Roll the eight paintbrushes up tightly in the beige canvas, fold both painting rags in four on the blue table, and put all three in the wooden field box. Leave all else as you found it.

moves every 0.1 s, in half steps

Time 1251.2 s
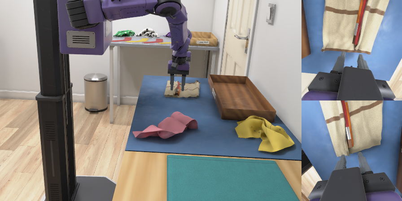C519 R533609609501600509599500490040e513507537 L542609670500600490401501510040e492494704

R472504495
hold
L496500501
L498500501
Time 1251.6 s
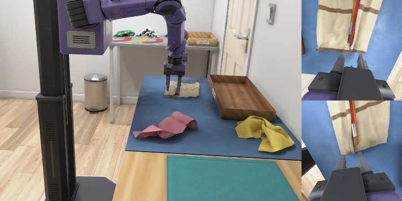C519 R529610608501599511599500490040e513506536 L539610670500599489401501510040e491493705

hold
hold
R500500500498500501497 L500500500501502502496
R501502502498500504496 L500502500503502503500
R503504503497500505496 L502504496504500505496
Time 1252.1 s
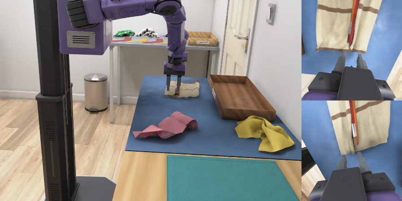C519 R529610608500599510599501490036e513506536 L539610670499599490401500511036e491493705

R504506505497500508500 L502506493505500506500
R505510509495500507496 L502510490507500508496
R506514510494500508500 L502514490507500508500
R506518510495500507496 L502520490507500508496
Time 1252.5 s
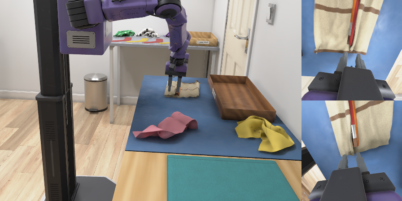C519 R530611609496600507599505489029e513509539 L539612669495600493401496511028e494494702

R505522509497500508500 L502522490505500506500
R504524507497500508500 L501524492505500506500
R504524505 L501524492502500506500
R503520503497500505500 L500522494
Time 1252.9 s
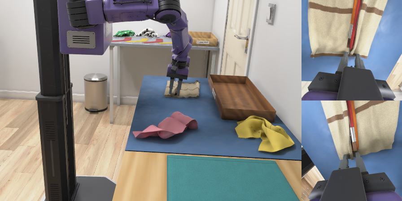C519 R531615611491599505599509489025e513514542 L539616668491599496401491510024e498497698

R503516500 L502516499503500503500
L500510500501500502497
hold
hold
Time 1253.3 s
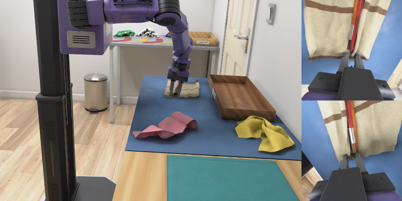C519 R531617611490599504599511489025e513516543 L540618667489599496401490510021e499499697

hold
hold
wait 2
R497500500500500500495 L498500501500500500495
R494500500 L497500500
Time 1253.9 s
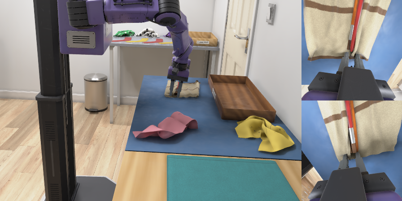C519 R531617611490599504599511489020e513515543 L540618667489599496401490510016e499499697

R493502501500500500495 L496500501500500500495
R493502501 L494500500
R493500501500500500495 L494500500500500500497
R493500501 L494500500
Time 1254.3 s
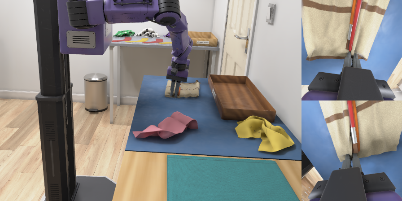C519 R530617611490599504599511489010e513515543 L539618667489599496401490510008e499498697

R494500500500500500497 L494500500500500500497
R494500500
R494500500500500500497 L497500500
hold
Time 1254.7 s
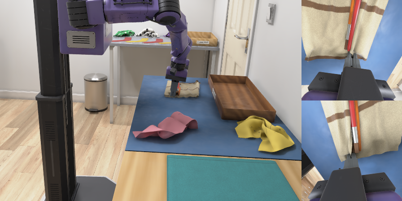C519 R529617611490599504599511489002e513515543 L538618667489599496401490510005e499498697

hold
hold
hold
R500500500500500500504
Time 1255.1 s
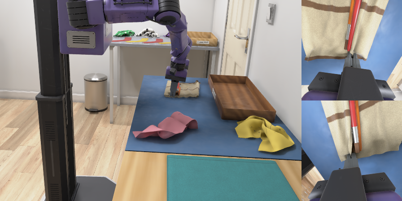C519 R529617611490599504599511489002e513515543 L538618667489599496401490510005e499498697

hold
hold
hold
hold
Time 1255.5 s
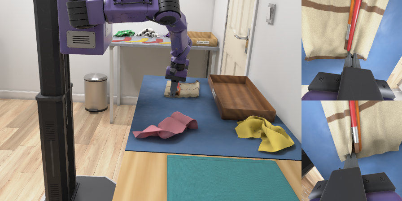C519 R529617611490599504599511489002e513515543 L538618667489599496401490510005e499498697

hold
R502494499 L501494502
R504488499 L504488502502500499500
R507482499497500500500 L506480500503500500500
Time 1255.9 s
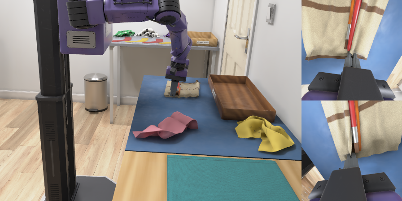C519 R529617611490599504599511489002e513514543 L538617668489599496401490510005e499497697

R510478499e500494500 L506478500
R510478499e500496497 L506478500503500500500
R510480499 L506482500
L506488500
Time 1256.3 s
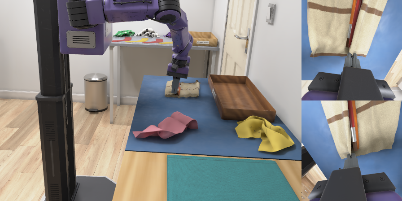C519 R531613611490599503599510489002e513513542 L539614668490599498401490510005e498495697

hold
hold
hold
hold
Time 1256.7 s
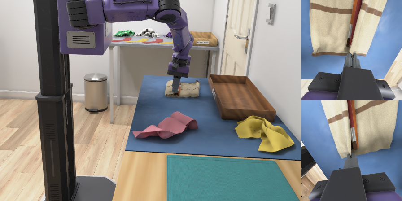C519 R531613611490599503599510489002e513513542 L540613668490599498401490510005e498495697

R500498500 L500498500
R502496499 L500496500
R503492500 L502492499
R506490500 L503490500
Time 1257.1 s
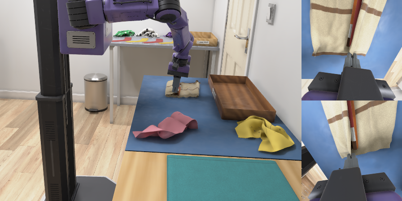C519 R531612611490599503599510489002e513513542 L540613668489599498401490510005e498495697

R507488499 L507486499
R510486499 L510484499
R511486498 L511484498
R513488499 L511486498
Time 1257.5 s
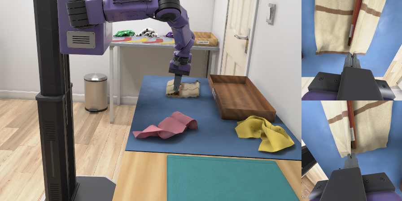C519 R533610611490599503599510489002e513512542 L541610668490599498401490510005e497494697

R514490498 L513490499
R514494498 L514494498
R516496497 L516496500
R516496497 L516498500
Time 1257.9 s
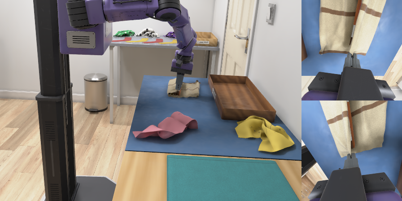C519 R535609610490599503599510489002e513512542 L543609667490599498401490510005e498494696

R519496497 L517496498
R519498497 L519496497
R519498497 L520498496
R519500497 L519498497
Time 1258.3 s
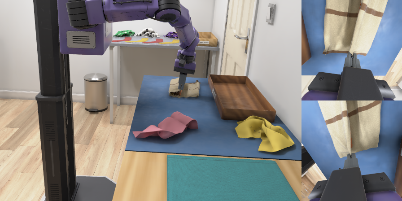C519 R538608610490599503599510489002e513512542 L546608667489599498401490510005e499495695

R519498497 L519500497
R520500499 L520498499
R519500497 L520500499
R519500497 L519500497
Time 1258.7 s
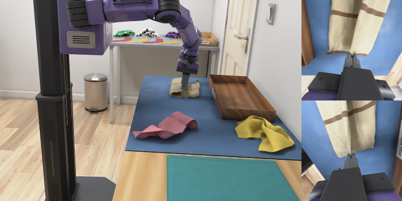C519 R542608610490599503599511489002e513513543 L550608667489599498401490510005e500496694

R519502497 L519504497
R517504498 L519504497
R517506498 L517506498
R516506500499500498500 L514506498
